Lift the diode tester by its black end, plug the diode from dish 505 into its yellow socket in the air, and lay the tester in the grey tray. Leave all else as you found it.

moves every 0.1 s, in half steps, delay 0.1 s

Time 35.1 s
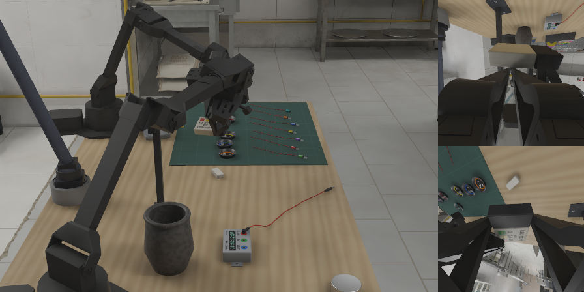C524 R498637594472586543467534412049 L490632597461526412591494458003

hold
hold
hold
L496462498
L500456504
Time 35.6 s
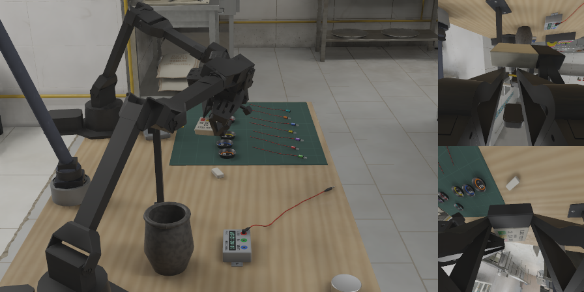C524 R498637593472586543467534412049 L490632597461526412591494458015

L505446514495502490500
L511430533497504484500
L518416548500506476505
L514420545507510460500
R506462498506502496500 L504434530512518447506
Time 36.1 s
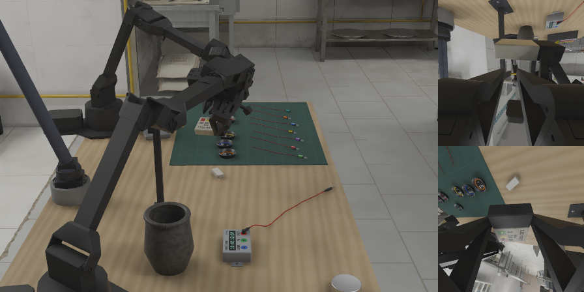C524 R498637593472586543467534412049 L491628601459529414589491455020

L491448513517524435500
R508464501506504496500 L486456505520530431503
R508464501506506498500 L480458498520534429500
R510464503506508498500 L482458497520534429503
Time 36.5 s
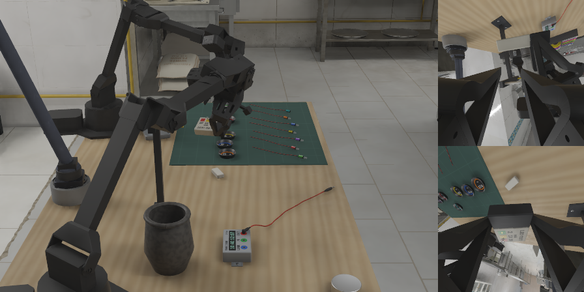C524 R498637593472586543466533412049 L491626605460550423577473442027

R510466503506508498500 L484460499520534429500
R512468503506510498500 L488460501518534429503
R512470503506510498500 L490460501518536427500
R514472503504510498500 L494460502516536429504
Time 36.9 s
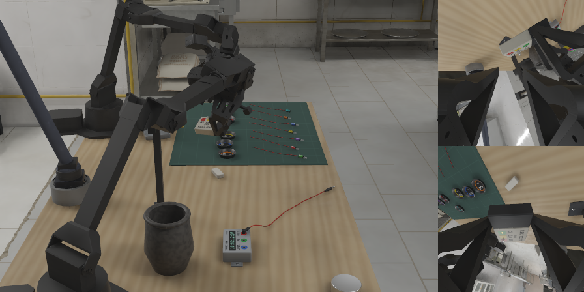C524 R498637593472586543463532413049 L489626605467572438552460425033

R512474501504512500500 L494460500516536429500
R512474501504512500500 L496462500516536429504
R514478501504512500500 L496466500516536429500
R512480499502512500500 L494472500518538431504
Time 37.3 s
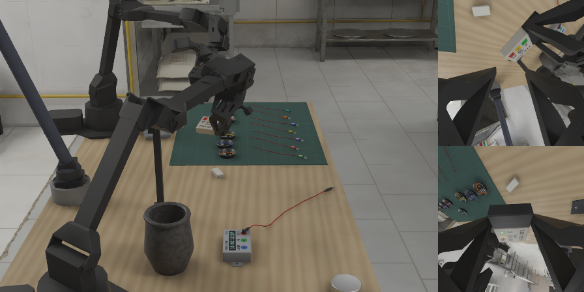C524 R499637593473586544458531415049 L488625606484586452520456413041

R512482499502512502500 L492480497519536433500
R512482499502512502500 L492482495519536435505
R512484499502512502500 L493484493519536435500
R512484501502510502500 L493484493521536433504
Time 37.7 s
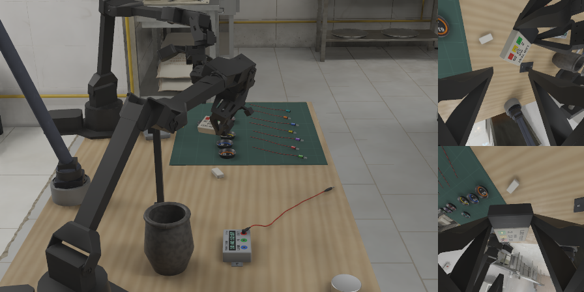C524 R500637593474586544453529417049 L488626605506593465488465407050

R512484501502510500500 L493486491521534433500
R510484501502510500500 L493488489523534434505
R510478501504510500500 L493488487523534434500
R510478501504508500500 L491488487523532434505
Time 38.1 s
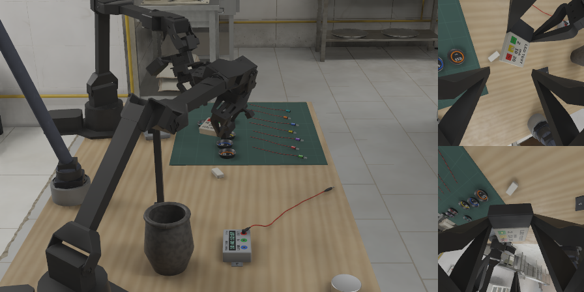C524 R501638593475586544449527418049 L488629604528592474466484408059

R510480499504508500500 L491486487522532432500
L489486487519530433500
R508480499504506500500 L489482487517528441500
L489478487512522453500
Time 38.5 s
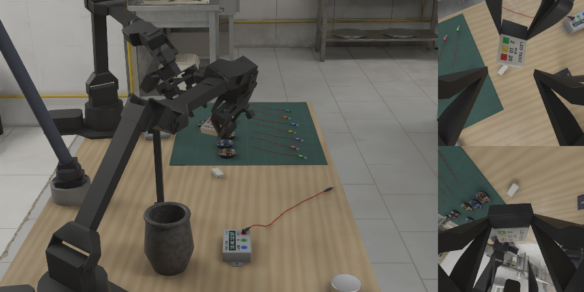C524 R502638593475586545446526420049 L486632602557580480449515415064

R504480500 L493474491507516468500
R504480500
L498470498497504490500
hold
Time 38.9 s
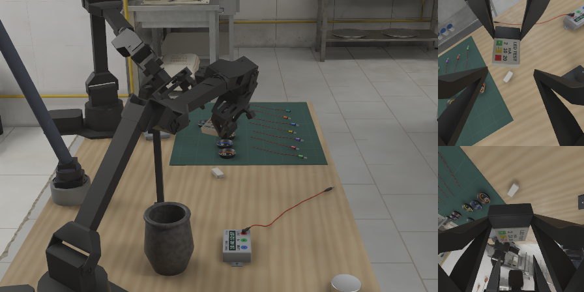C524 R502638593476586545445526420049 L485632601566572480445528421064

hold
hold
L512480497496500496500
L530488496496498494500
L547498494
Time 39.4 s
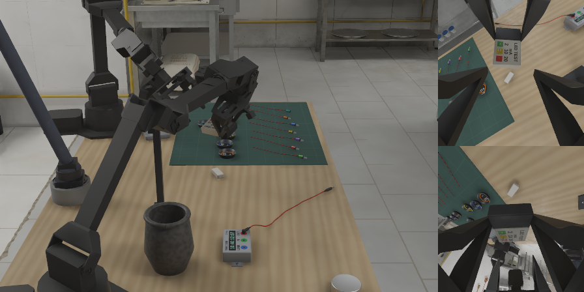C524 R502638593476586545445526420049 L486633601567572480445529421064

L561506493498496496500
L559508491496496496500
L551508488494496496500
L539504487
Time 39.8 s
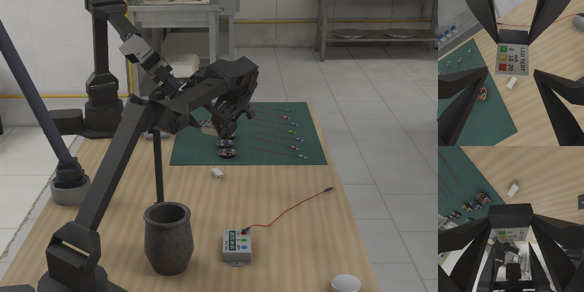C524 R502638593476586545445526420049 L493637600567572482447530421064

L531498488494498496460
L523490492494500496460
L517484493494500496460
L514480495494500496460
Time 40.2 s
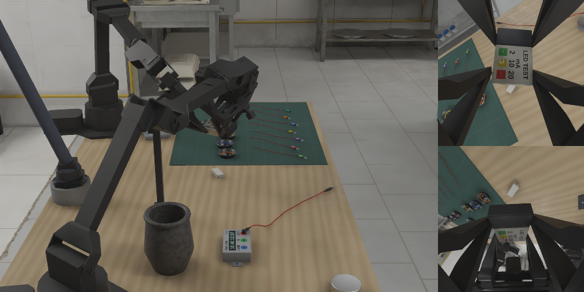C524 R502638593476586545445526421049 L496640599567571482447529420050

L514478497496498496490
R502480502504502498500 L512478499496498496490
L512478499496498496490
R500480502
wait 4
R500478502504502498517
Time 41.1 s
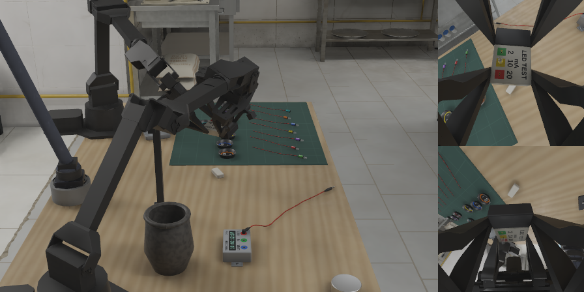C524 R503638593476586545445526421049 L496640599568571482447530420049

hold
hold
hold
R500474498
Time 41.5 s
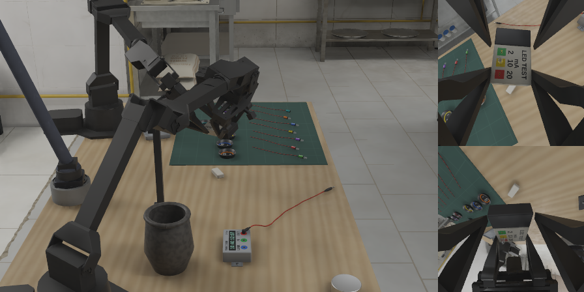C524 R503638593476586545445526421066 L496640599568571482447530420049

R502464494
R509448485
R516428473
R531410464506502496500 L506476502
R544402455 L493476507
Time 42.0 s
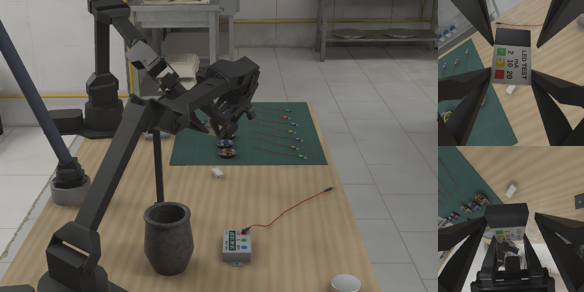C524 R502638591474586543445524420066 L496640599568571482447530420049

R552404450 L480478528494490498500
R556414446 L465482555492476499500
R552424450 L458480575490462499500
R543436459 L459484585490452499500
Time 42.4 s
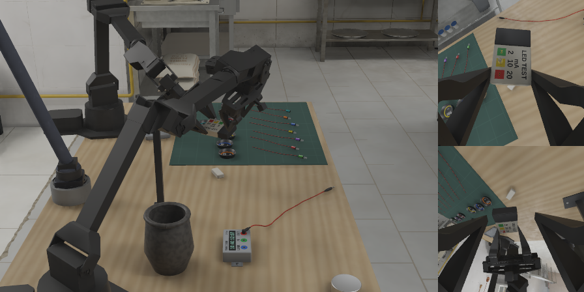C524 R510628583475586544444524421066 L493642605568572487454528416049

R528452474 L467490592488444499500
R515464487 L474494594488440499500
L479498593488438497500
L479500591488438497500
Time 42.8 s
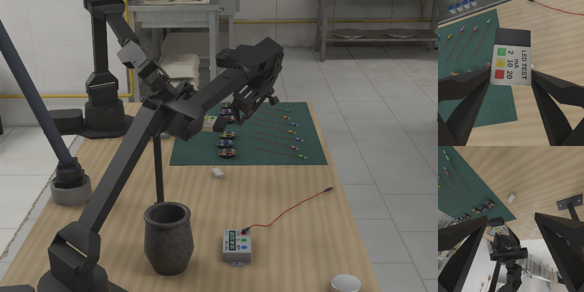C524 R515624579475586544444525421066 L488645620567574506483523404049

L479500589486436495500
L477500588486436495500
L477500590486434495500
L477500590486434495500
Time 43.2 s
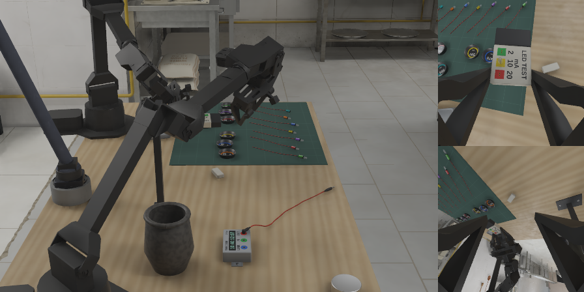C524 R515624579475586544444525421066 L484648633562574525517518403049

L473500588486434495500
L469502586489434493500
L465504583489434493500
L463508581491434493500
